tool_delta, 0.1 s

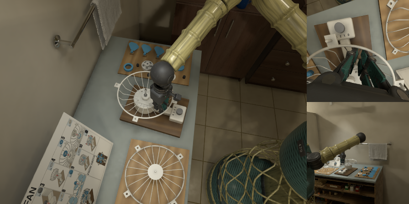R 64 810 445, 4 100 -5, -69 -1 -72, 12. Base. Camera 939, 3 86 50, 100 -4 0

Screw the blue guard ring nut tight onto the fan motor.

R501500461 B500500500
